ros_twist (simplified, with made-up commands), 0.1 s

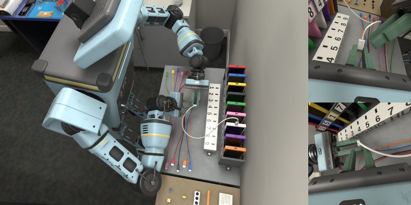R 357 12 116, 57 42 -70, 1 -86 -51, 22. L 385 35 88, 0 -86 -51, -100 0 0, 14. Base. Camera 425 -454 1025, -23 44 -87, 97 20 -16

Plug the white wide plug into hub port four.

right_twist: {linear: {x: 0.051, y: 0.006, z: -0.014}, angular: {x: 0.00, y: 0.00, z: -0.04}}
right_gripper: {position: 0.022}
left_twist: {linear: {x: 0.000, y: 0.000, z: 0.000}, angular: {x: 0.00, y: 0.00, z: 0.00}}
left_gripper: {position: 0.000}
cmd_vel: {linear: {x: 0.000, y: 0.000}, angular: {z: 0.00}}
